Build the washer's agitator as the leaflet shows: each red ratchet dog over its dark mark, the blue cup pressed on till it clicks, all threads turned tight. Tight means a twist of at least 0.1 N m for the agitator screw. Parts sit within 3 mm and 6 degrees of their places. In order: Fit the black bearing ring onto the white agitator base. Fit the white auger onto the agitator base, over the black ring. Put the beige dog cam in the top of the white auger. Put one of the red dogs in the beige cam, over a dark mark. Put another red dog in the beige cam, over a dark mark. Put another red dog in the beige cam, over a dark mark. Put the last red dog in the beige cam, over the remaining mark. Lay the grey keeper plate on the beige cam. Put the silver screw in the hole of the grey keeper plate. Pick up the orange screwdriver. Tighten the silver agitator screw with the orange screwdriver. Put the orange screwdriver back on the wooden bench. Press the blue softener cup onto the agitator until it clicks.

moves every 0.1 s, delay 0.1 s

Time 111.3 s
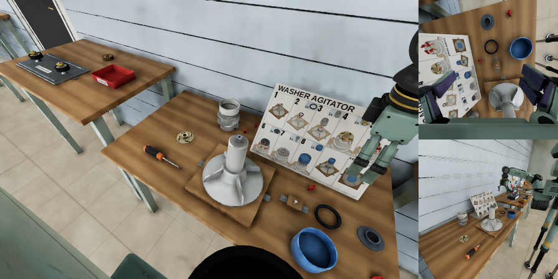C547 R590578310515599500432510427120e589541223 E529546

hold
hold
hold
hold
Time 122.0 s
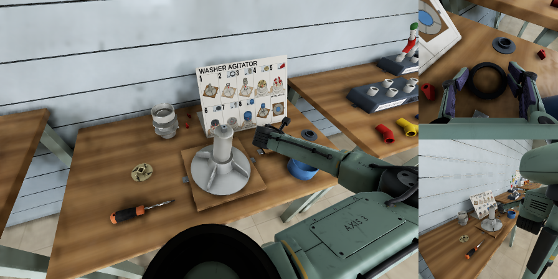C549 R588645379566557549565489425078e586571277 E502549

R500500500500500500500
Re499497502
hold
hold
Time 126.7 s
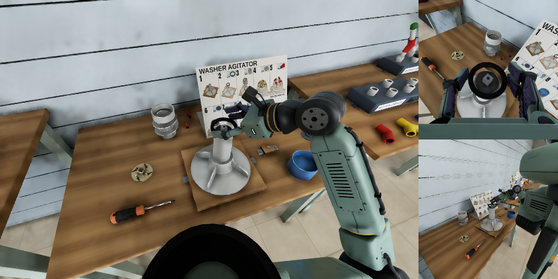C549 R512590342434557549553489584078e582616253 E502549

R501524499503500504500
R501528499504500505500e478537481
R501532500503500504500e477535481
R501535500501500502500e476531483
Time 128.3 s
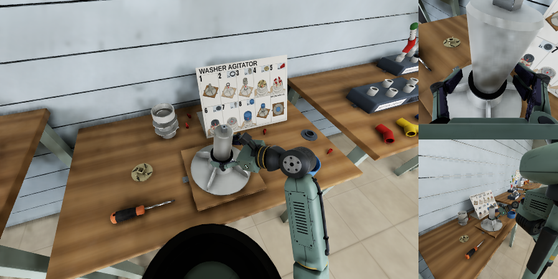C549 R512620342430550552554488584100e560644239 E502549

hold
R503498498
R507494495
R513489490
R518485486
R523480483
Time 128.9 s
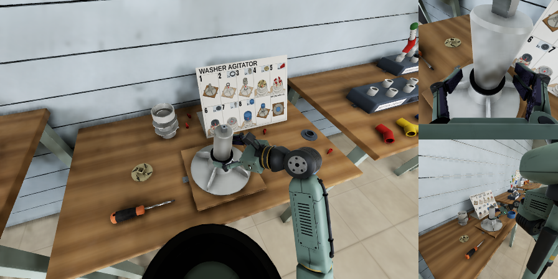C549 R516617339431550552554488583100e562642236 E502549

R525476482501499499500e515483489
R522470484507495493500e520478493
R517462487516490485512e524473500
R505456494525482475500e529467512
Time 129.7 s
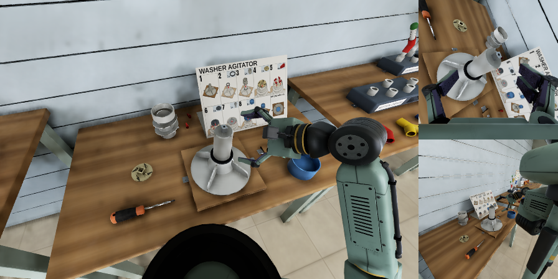C549 R524586332440558555498430572112e582616245 E502549

R481464512531471463500e517458535
R478466512530470462500e512457540
R476471514529470463500e507459538
R474477515527469462500
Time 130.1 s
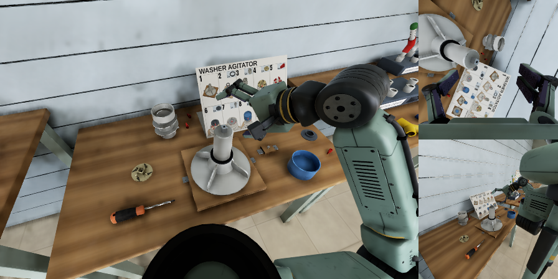C549 R515571337450564558434428522112e588597261 E502549

R472480516526469462500
R469485517524469461500
R466489519523468460500e491460540
R464495520522468461500e487461536
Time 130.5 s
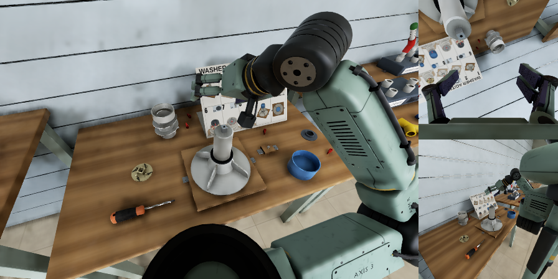C549 R503563344461568561409479465112e586580279 E502549

R462499521521467460500
R463504520518467460500
R463508520517466459500
R466512519516466459500e477469528
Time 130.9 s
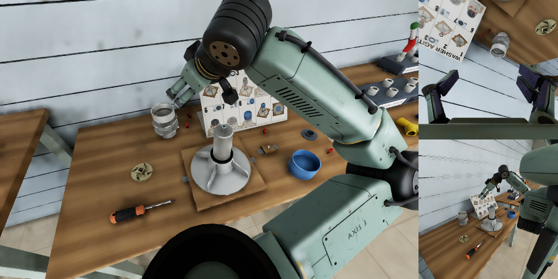C549 R487563353472571564443541429112e577565295 E502549

R467516518515466458500e476468525
R468520517513465458500e476470522
R469523517511466458500
R470528517510465457500
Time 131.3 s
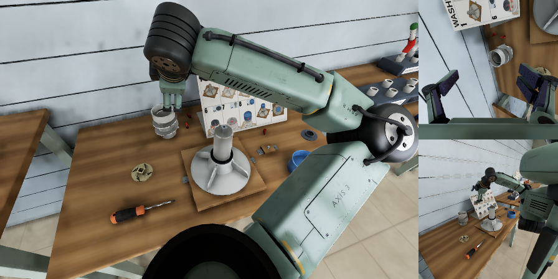C549 R473570361483572567517569430112e566552305 E502549

R471531516508465457500
R474534517506466457500e466486524
R474537519505466457500e463495527
R477538521504471463500e467502525
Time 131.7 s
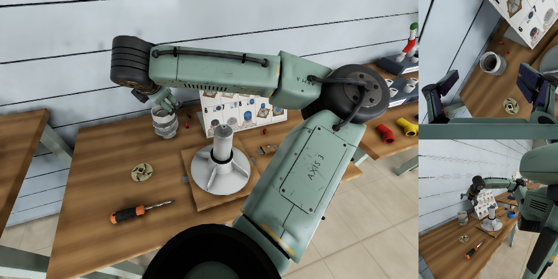C549 R461583368495572569584541464112e551545316 E502549

R481538521502476469500e472512524
R487534520501483478500e479517519
R493529518500490487500
R497520513500495494500
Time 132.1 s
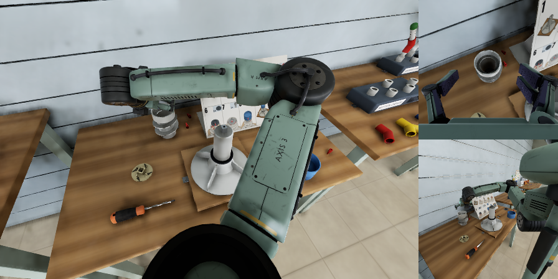C549 R453598377502571571600503494112e541550324 E502549

R499513508
hold
hold
hold
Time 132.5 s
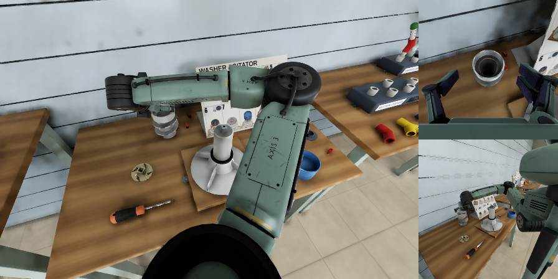C549 R453602380502570571600500497112e541551325 E502549

R501505503
R501511508
R501518514
R500522518
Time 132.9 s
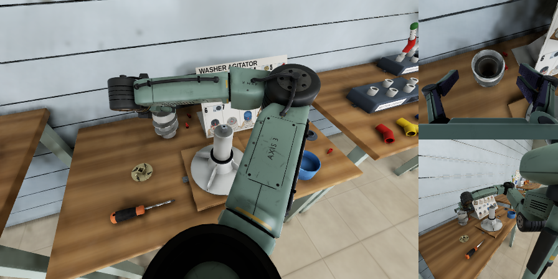C549 R453605382502571571600500497112e540554325 E502549

R501525520
R501524519
R501521516
R500516512
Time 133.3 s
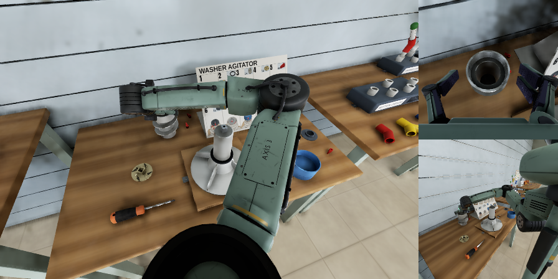C549 R453615391502571571600500497112e539560328 E502549

R500510507
R500505504
hold
hold
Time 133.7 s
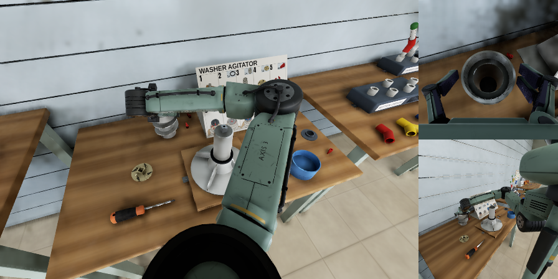C549 R453619394502571571600500497112e539562328 E502549

R500500500500500500471
hold
hold
hold
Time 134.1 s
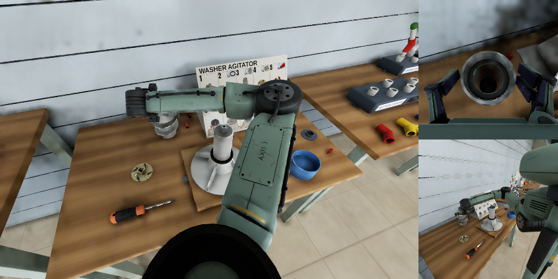C549 R453619394502570571600500497103e539562328 E502549

hold
hold
hold
hold
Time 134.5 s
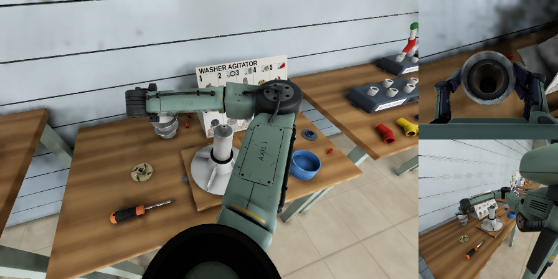C549 R453619394502571571600500497093e539562328 E502549

hold
hold
R500495500
R500489500e501490498
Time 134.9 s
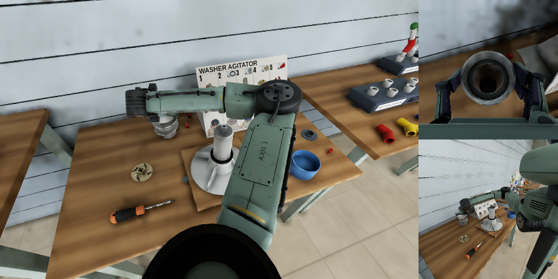C549 R453619393502571571600500497093e539562328 E502549

R501476499
R503463498499499500500
R507452494499496500500
R512446489499493500500
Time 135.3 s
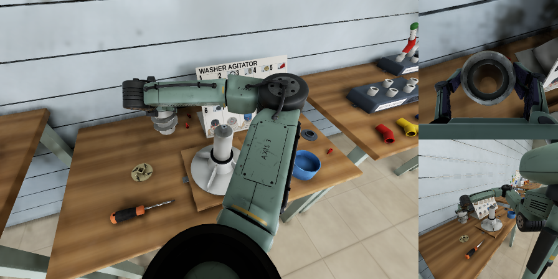C549 R454608393501571570600500498093e541554325 E502549

R517444485499491500500
R521443482498490500500e531476471
R526445478499489500500
R530447475499489500500
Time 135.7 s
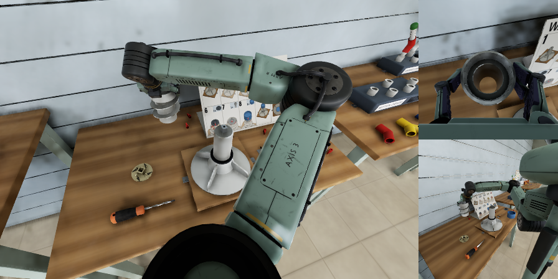C549 R462584386492573568599500512093e554545313 E502549

R534449472499489500500
R536453470500489500500
R538457467500489500500e535505461
R542460465500488500500e534510460
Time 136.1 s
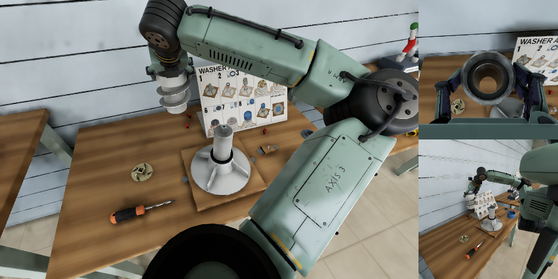C549 R476563373481573565596500528093e570545297 E502549

R544468464501488500500e533520461
R546476462501488500500e532528461
R546488461501489501500e529534460
R545498463501490501500e525539461
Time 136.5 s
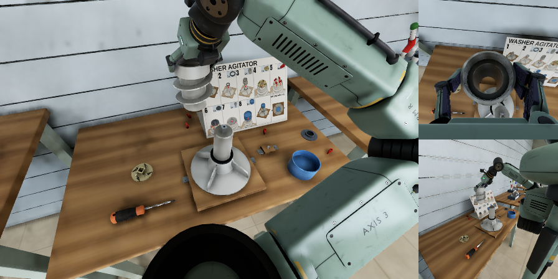C549 R495551357470572562590500544093e583556280 E502549

R541506467501492501500e519541466
R534510472501493500500e514538471
R521511482500495500500e508526480
R510510491
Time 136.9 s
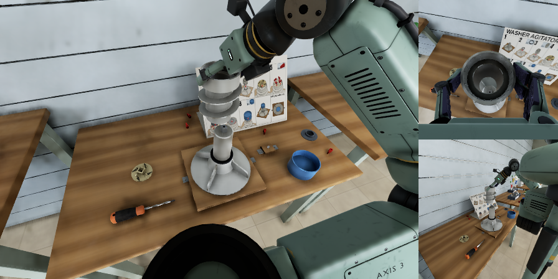C549 R510553344462571560584500554093e589571268 E502549

R504506497
hold
hold
hold
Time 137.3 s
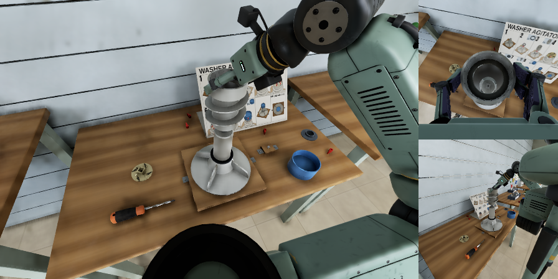C549 R512555343461571559584500555093e589572267 E502549

R500503501
R500507501
R500511500
R500514500
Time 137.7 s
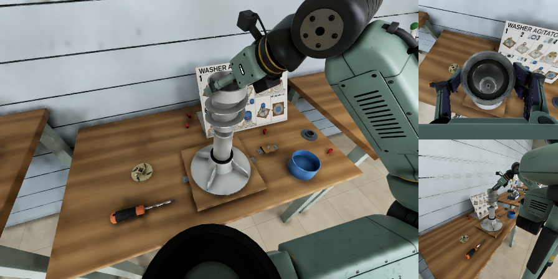C549 R512558343461571559584500555093e590575267 E502549

R500515500
R500514500
R500514500e502512494
R500516499e501511493
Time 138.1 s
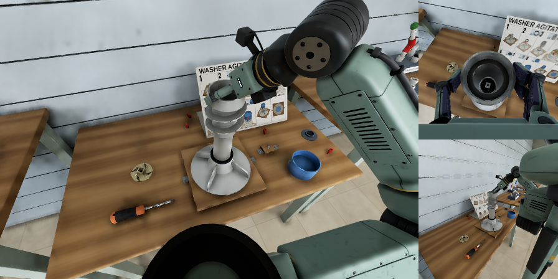C549 R512564343461571559584500555093e590580265 E502549

R500521500e500516494
R500527500e500522492
R500532500e499526490
R500533499
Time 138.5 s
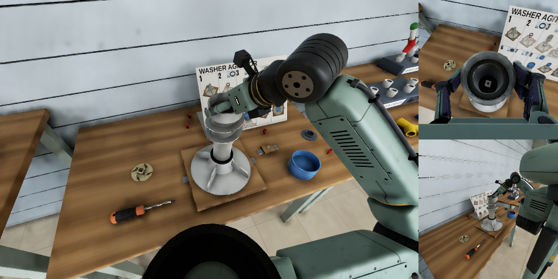C549 R512574343461571559584500555093e590586263 E502549

R500533499
R500530500
R500525500
R500519500e498515491
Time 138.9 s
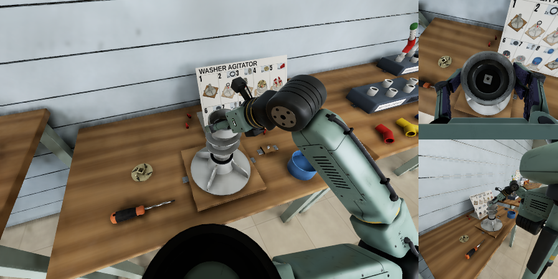C549 R512589343461571559584500555093e588601258 E502549

R500513500
R500506500
hold
hold
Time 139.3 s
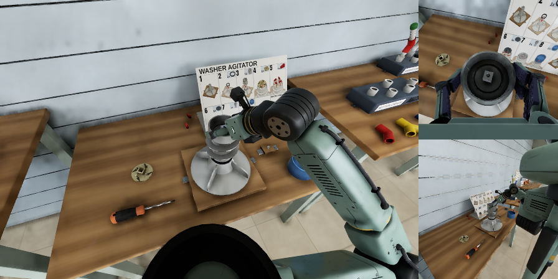C549 R512592343461571559584500555093e587604256 E502549

R500501500500500500519
hold
hold
hold
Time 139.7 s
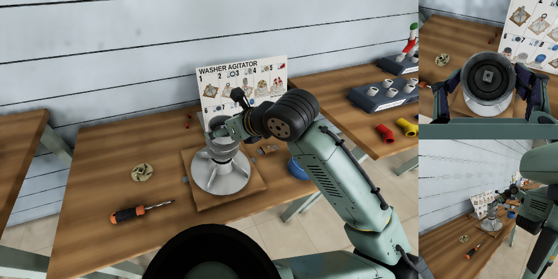C549 R512593343461571559584500555107e587604256 E502549

hold
hold
R501498499
R502495496
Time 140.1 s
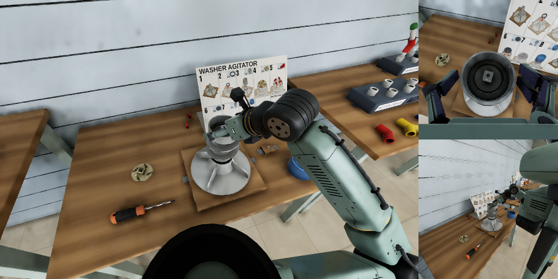C549 R512592343461571559584500555112e587604256 E502549

R506489491
R510483486
R509476481499500500500
R502471477497500499500e508471494
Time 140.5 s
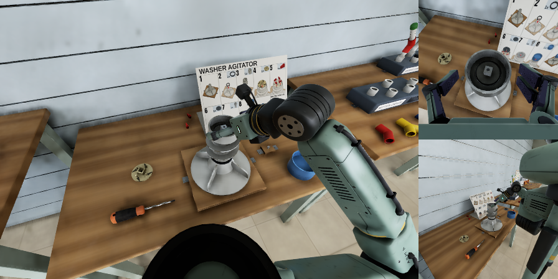C549 R515585337461571559584500555112e588600253 E502549

R485474482494502498460e509453509
R462483491489504497460e505436535
R443493498486504496460e495424556
R437501502486505496460e483427564
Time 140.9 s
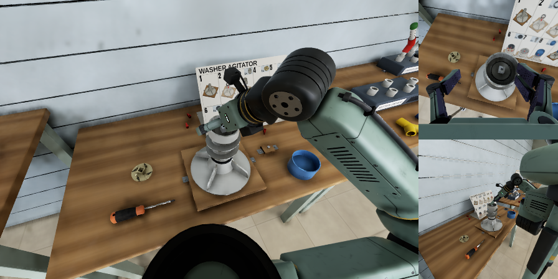C549 R502577332467580550586504550098e590575265 E502549

R436508503486506496460e471432566
R438517503486506495460e461441564
R438525503486506495467e453450562
R440531503486506495500
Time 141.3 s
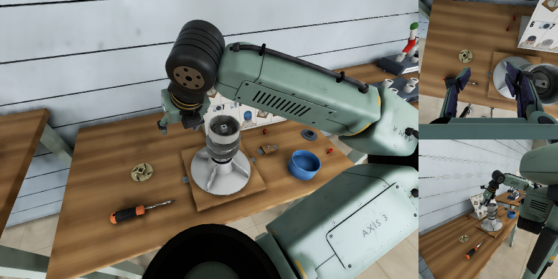C549 R475584334478591534591507541062e574548293 E502549

R445535503487506495500e443490564
R446540503487506494500e440501561
R449544502487506494500
R456546502488507494500
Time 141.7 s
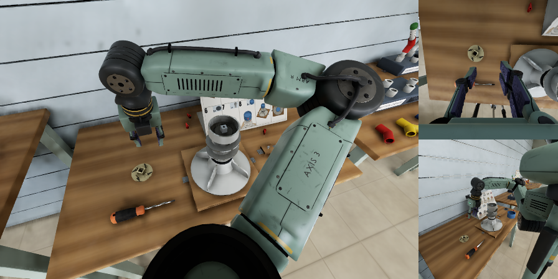C549 R454598335488597519594506532048e555545312 E502549

R464548501489506494500
R470551501490506494500e458519527
R478549501492504496500e467522520
R486544501495503497500e478521514
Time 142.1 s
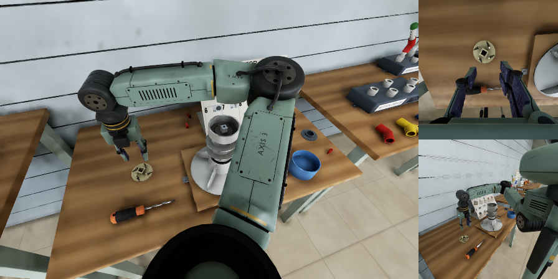C549 R439620336499600503597501523048e530552329 E502549

R493533500497502499500e489517508
R497521500e496511504
R500511500
R500504500
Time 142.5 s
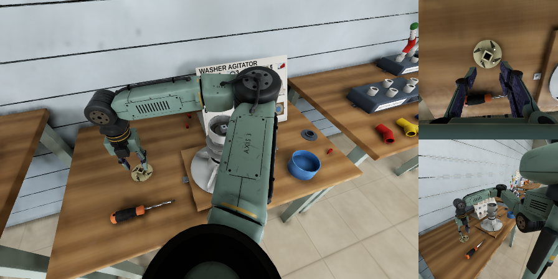C549 R437630336500600500598500521048e527557332 E502549

hold
hold
R499505503
R499510506
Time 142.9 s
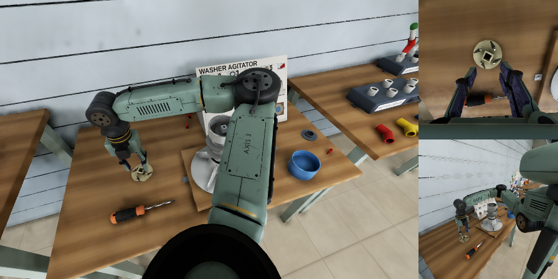C549 R437631336500600500598500521048e527558332 E502549

R498518509
R498524511
R498525508e495511503
R499521503
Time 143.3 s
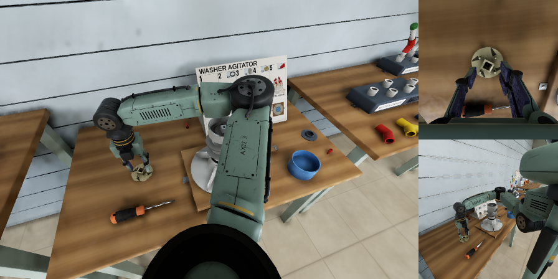C549 R436640340500600500598500521048e525563333 E502549

R500514500500500500500
R500507500
hold
R500501500
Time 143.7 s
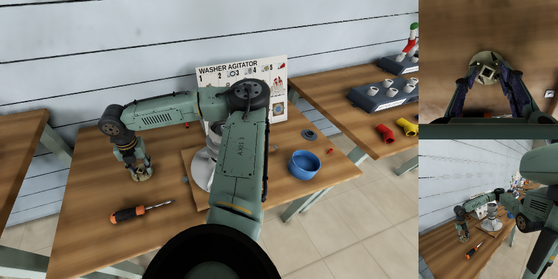C549 R436644340500600500598500521048e524565334 E502549

R500500500500500500483
hold
hold
hold
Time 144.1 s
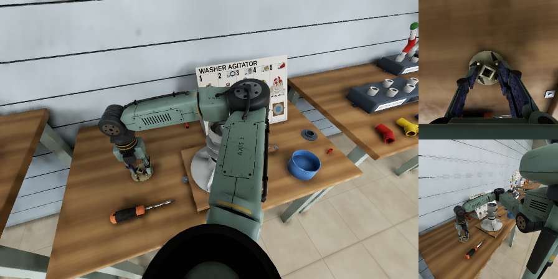C549 R436644340500600500598500521038e524565334 E502549

hold
hold
hold
R500500500500500500492
